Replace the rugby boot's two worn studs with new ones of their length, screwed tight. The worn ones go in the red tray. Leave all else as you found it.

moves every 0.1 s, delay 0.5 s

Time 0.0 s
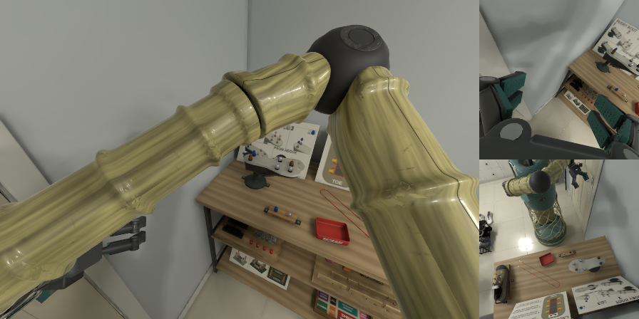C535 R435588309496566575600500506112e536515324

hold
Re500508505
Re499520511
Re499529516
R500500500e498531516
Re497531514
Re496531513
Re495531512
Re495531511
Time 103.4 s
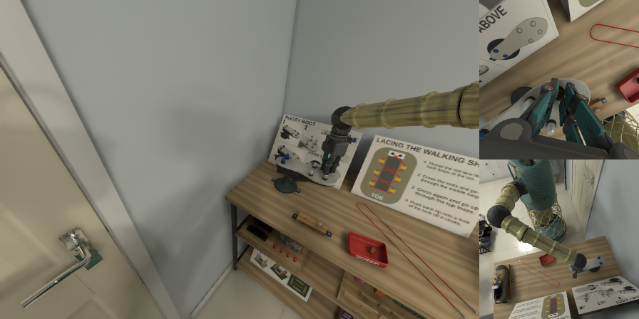C535 R596627414500600500520500402013e624524306

R499500500499448500500e531558499
R500500500499468500500e520543499
R500500500500489501500
hold
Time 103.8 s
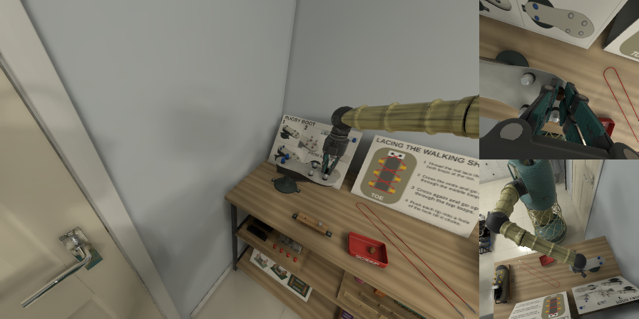C535 R596627414499600501586501448013e630531305

hold
R500500500500500500515
R500500500500500500509
hold
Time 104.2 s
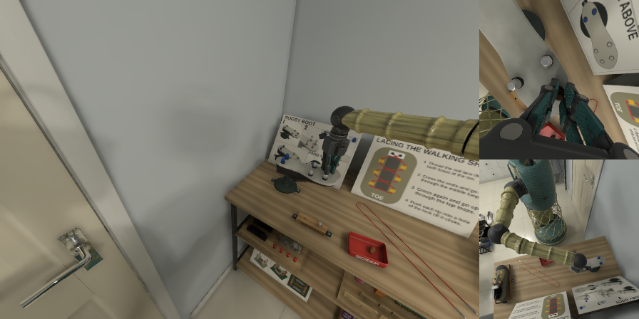C535 R596627414500600500599500515013e640549305

hold
R498500500500504500500
R497500500500522500500e489479503
R497500500500541500500e475453503
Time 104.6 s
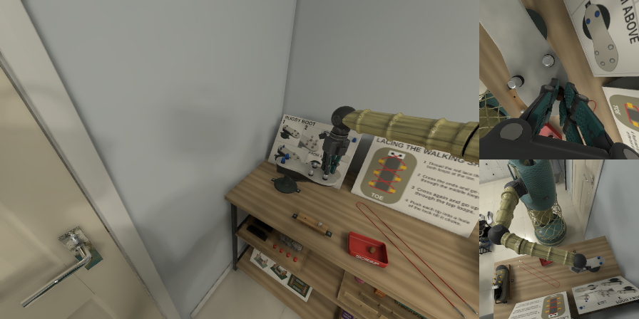C535 R596627414500600500599500517014e641550305

R499498499500551499500e465441503
R501497499501554499500
R502498500501554500500
R502501500501553500500
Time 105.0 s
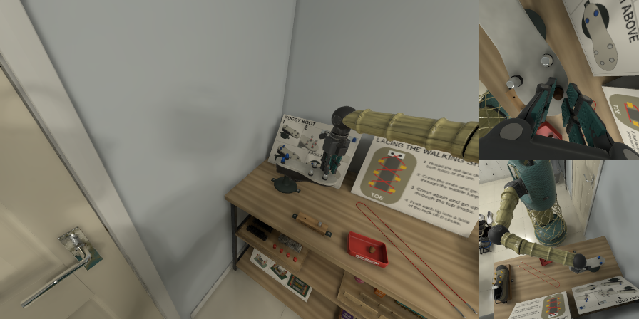C535 R596627414500600500599500514022e641549305

R501500500501553500500
R498499500501553500500
R499498500500554500500
R500499500500555500500
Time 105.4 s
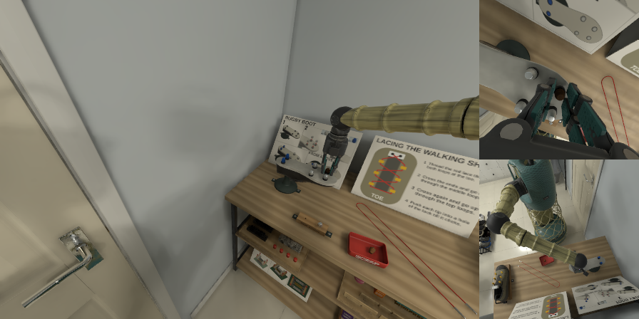C535 R596627414500600500584500446022e630530306

R500500500501556499500e479484503
R499500499501556499500
R499499499500556500500
R500499500500558500500
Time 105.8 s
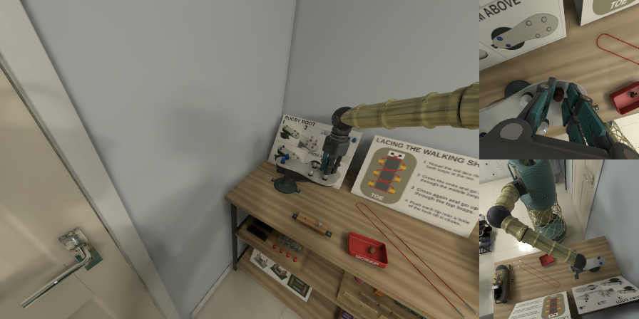C535 R596627414500600500519501402022e622523307

R499500501501559500500
R499500500501559500500
R499499499501559500500e469488506
R499499500500559500500
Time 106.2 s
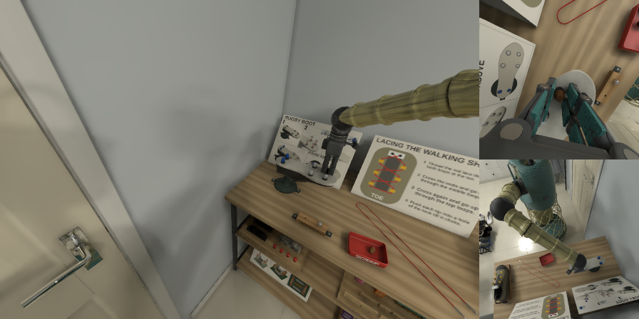C535 R596628414500600500440500420022e613515308

R500499500500558500500
R499500500500558499500
R499500500500559499500e464495507
R499499500501559500500
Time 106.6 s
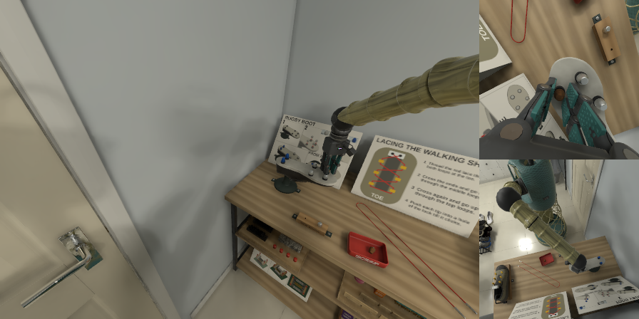C535 R596628414500600500400500497022e600509310

R500499500501557500478
R500500500500537500500
R499500500500513499500
hold
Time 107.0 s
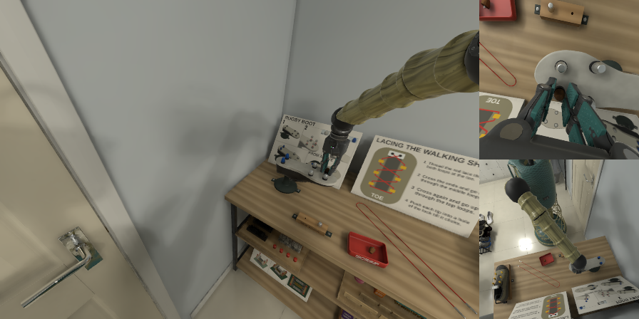C535 R596628414500600500435500576022e584505314

R500500500500497500500
R500500500500477500500
R500500500499454500500
R500500500499443500500
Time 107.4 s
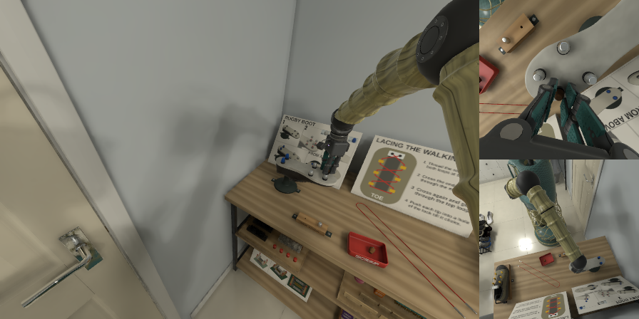C535 R596628414500600500506500600015e572504316

R500500500499441501500e541504492
R500500500499440501500
R500500500499440500500
R500500500499441500500
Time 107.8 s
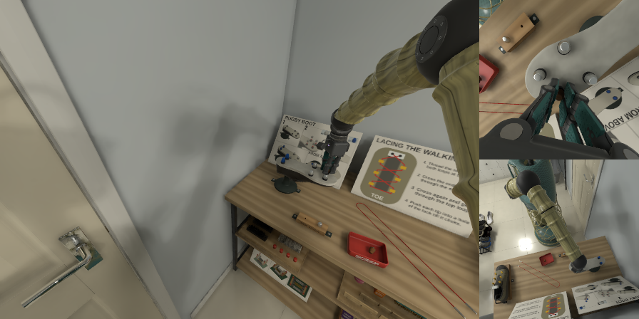C535 R596628414500600500493500600013e573504316

R500500500499441500500e537514494
R500500500499441500500
R501500500499441501500
R500500500499441500500
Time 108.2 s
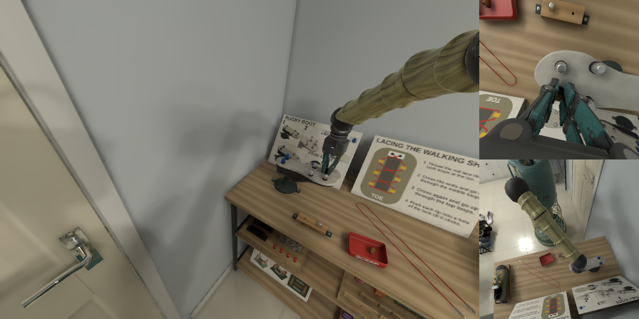C535 R596628414500600500419500559013e589505313

R500500500499443500500
R500500500499444500500e528519496
R500500500499444500500
R501500500499445500500
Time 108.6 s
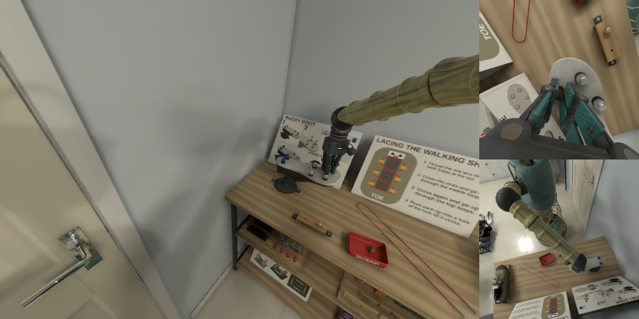C535 R596627414500600500404500473013e603510310

R501500500499446500500
R500500500499446500500
R501500500499446500500e517518498
R500500500499447500500
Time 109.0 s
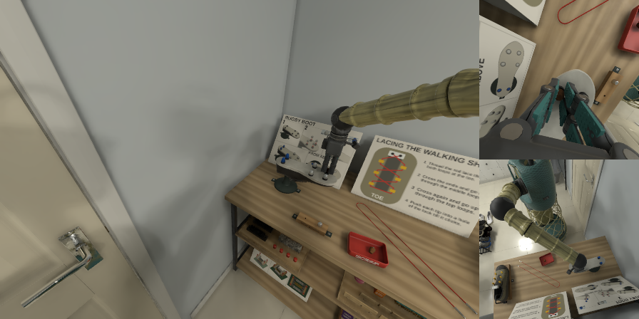C535 R596627414500600500459500409013e616517308

R501499500499447500500
R500498500499446500500e513516499
R499498500499446500500e520528499
R499497500499449500500e528544498
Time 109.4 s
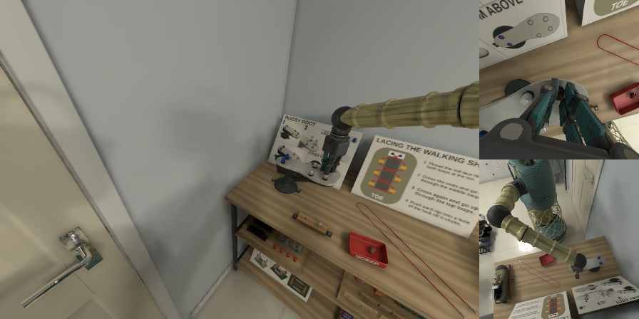C535 R596627414500600501540501408013e624524306

R501499499499466500500e522537498
hold
hold
R497498500
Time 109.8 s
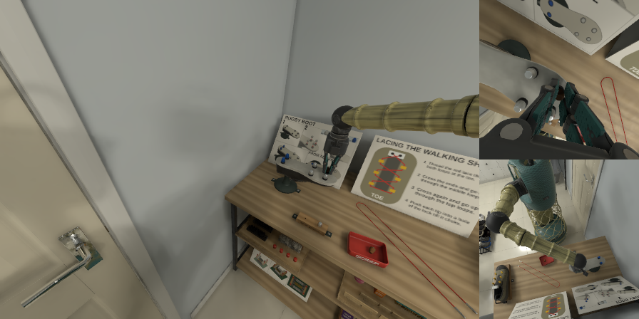C535 R596626414500600500594500466013e631531305

hold
hold
hold
hold
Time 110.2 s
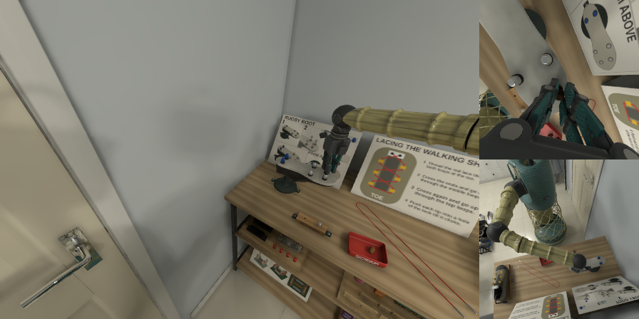C535 R596626414500600500599500516013e638544305

R500500500
hold
hold
hold
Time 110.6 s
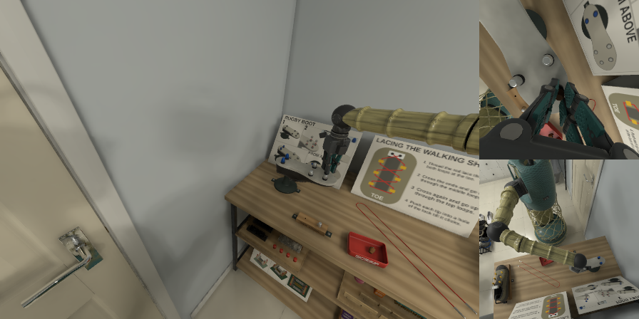C535 R596626414500600500599500516013e638544305

R499492499
R500485496501501499500
R503481483505506496500e511481480
R506482468509512492500e519474467
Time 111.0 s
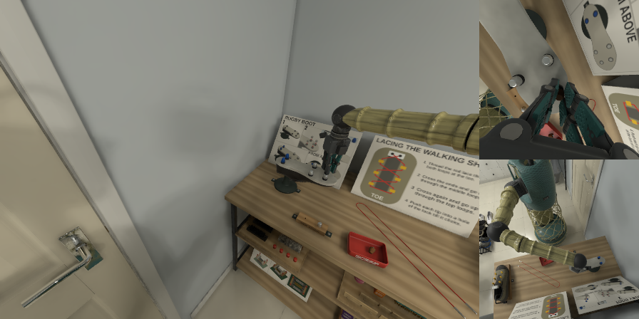C535 R597626414500600500599500516013e638544305

R508487456513517490500e523470457
R509496451515519490500e521471456
R509503450515519491500e519475457
R509507451516519492500e516481462
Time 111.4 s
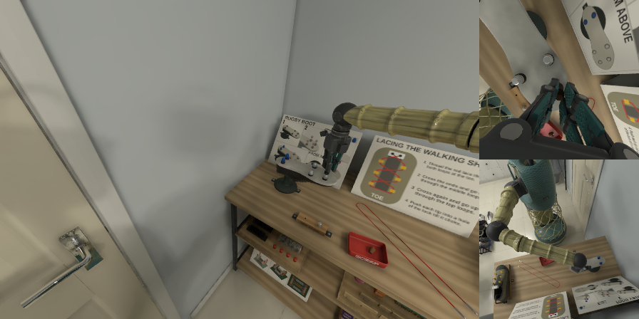C535 R596623414500600500599500515013e638542303

R509513452517518492500e515489467
R508518454517517493500e514496473
R508524456517516495500e513504480
R507528459516514496500e512511487
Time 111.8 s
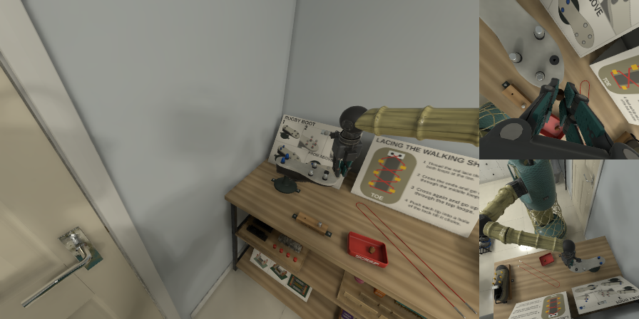C534 R600618397516597517599486490013e648529287

R506533462516513496500e514518493
R507535464516512496500e513525499
R506536465516511497500e513530502
R505535466515510498500e513533503
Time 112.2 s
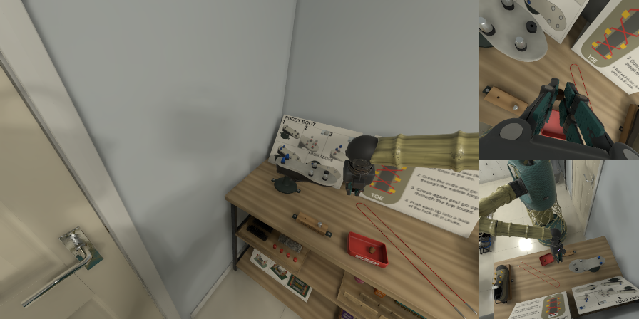C534 R604623375533588535590482460013e655524271

R504527474512507498500
R503518483508504498500
R501509491504502499500
R499502497501501500500
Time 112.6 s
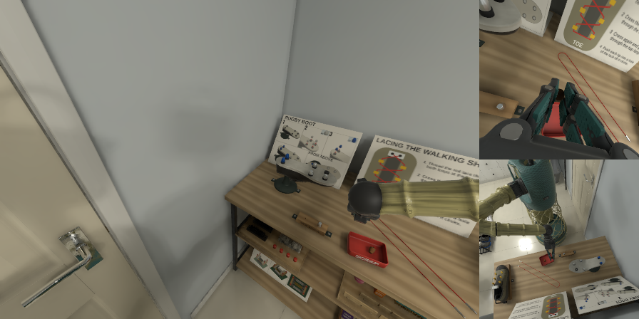C535 R607637358546575547579489440013e661532267

hold
hold
hold
hold
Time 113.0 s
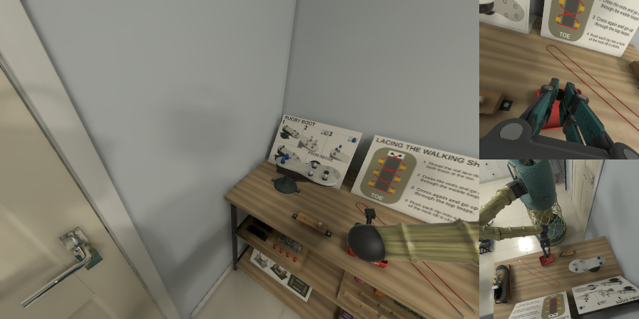C535 R609649347553565554572499430013e665543268

R500505501
R501511503
R502520506e499514510
R503525508e499518512
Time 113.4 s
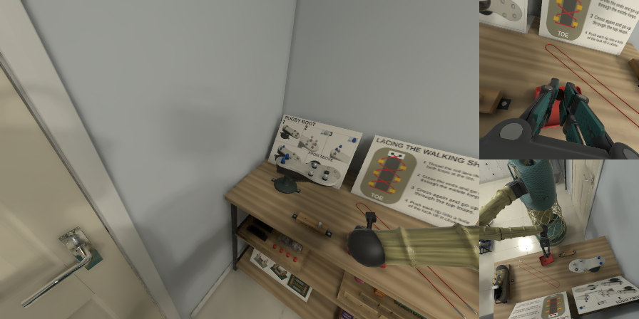C535 R609649346554564554571500430013e666544268

R503522507
R502514504501500500515
R500507501500500500512
hold
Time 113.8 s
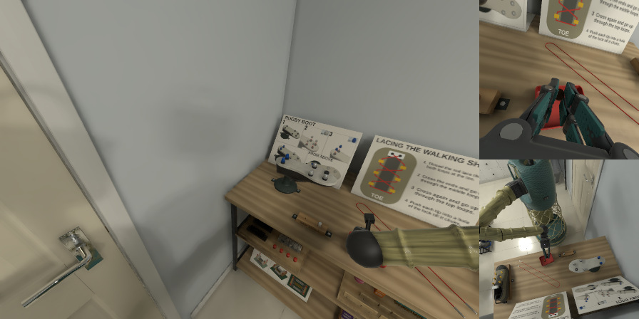C535 R609653347554564554571500430013e665545270

hold
hold
hold
hold
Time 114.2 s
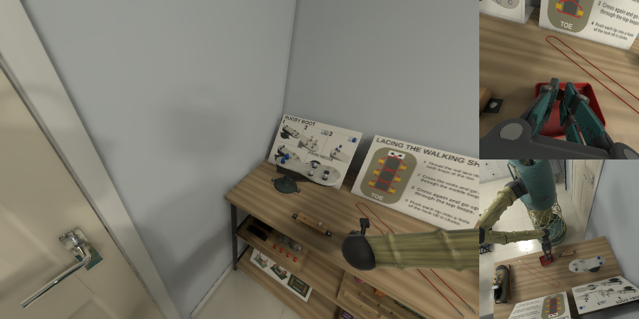C535 R611661349554564554571500429020e665551274

hold
R499499500
hold
hold
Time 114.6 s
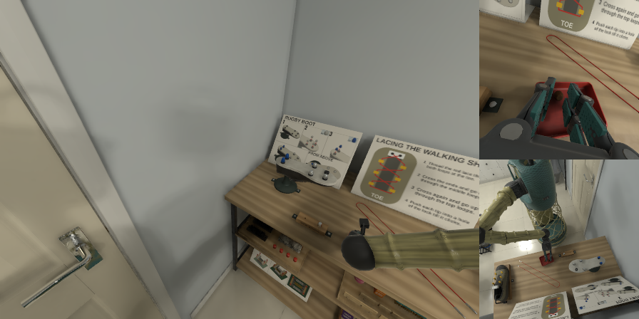C535 R610661349554564554571500430025e664551275

hold
R498492499500500500504
R495484497499499500507
R487475499493496501500e497479493
R480471503486492502503e492469494
R477476509480488503500e487465499
R476486514477485504503e485470504
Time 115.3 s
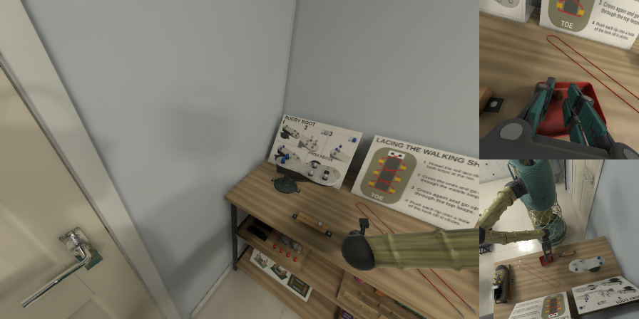C535 R610661349554564554571500430025e664551275

R477492517477483505500e485476507
R477495518477482506504e486482510
R477495518478482507500e488488511
R477496518479481508503e490495512
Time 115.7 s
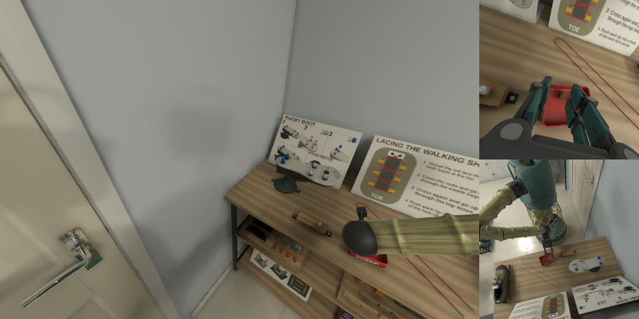C534 R604650350548572549577492437036e663542272

R477496517480480510500e493501512
R477496517482479511503e495507513
R477499517483479512500e497515516
R479503516485480512500e498520517
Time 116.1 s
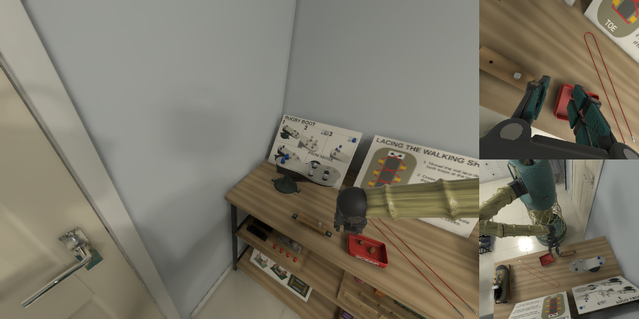C534 R594647357532589532591481464043e656531276

R486509512490486509500e499520515
R493512506495493505500e500516510
R497508501
R499503500
